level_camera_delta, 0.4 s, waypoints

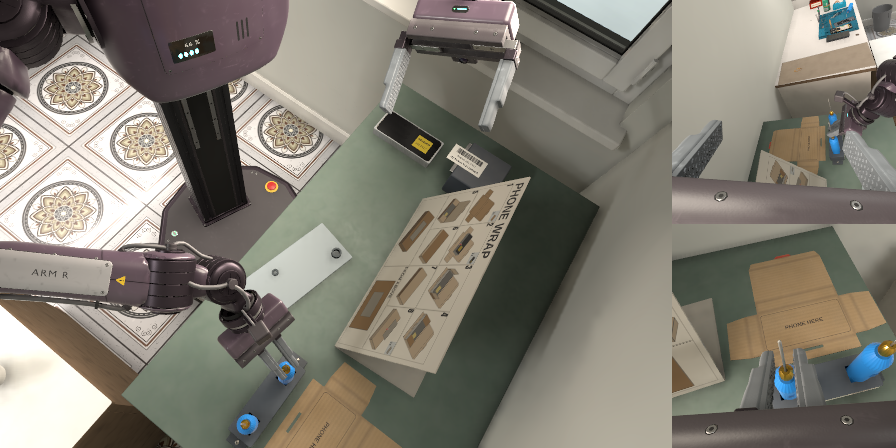R -1 809 90, 51 69 -51, -71 0 -70, 16. L 157 407 329, -28 42 -86, -79 41 45, 110. Base. Camera 974, 10 91 40, 99 -10 0

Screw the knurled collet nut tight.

R502503499513455522505 L500500500500500500500 B500500500
